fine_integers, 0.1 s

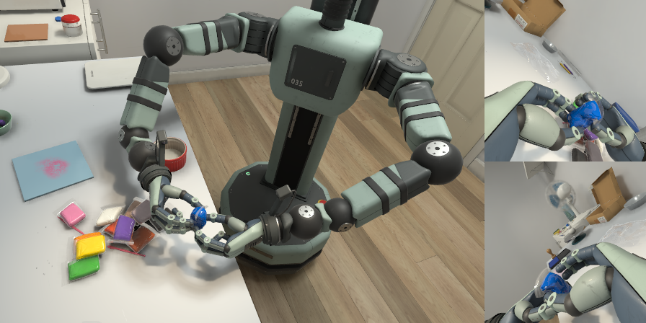R 638 -81 117, -1 100 1, 100 1 0, 28, tips 12 19 104, 20 59 105, 5 60 105, -9 34 55. L 635 -62 95, -1 -100 0, -98 0 20, 16, tips 12 -25 104, 20 -55 106, 5 -52 105, -8 -35 48. Camera 950 95 623, -68 -21 -70, -40 91 11
63795,-8107,11690,-11934,-12010,-12045,2850,1223,1870,10420,2008,5947,10547,547,6012,10513,-878,3407,5499,63476,-6226,9464,12992,-10624,10499,1628,1164,-2467,10449,2014,-5463,10551,545,-5248,10484,-839,-3545,4796

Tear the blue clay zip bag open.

63718,-8444,11731,-11933,-12014,-12042,2832,1248,1794,10382,2008,5919,10477,546,6029,10482,-878,3407,5509,63475,-6236,9466,12991,-10624,10500,163,1266,-2857,10395,1930,-5115,10449,545,-5094,10443,-840,-3451,5097
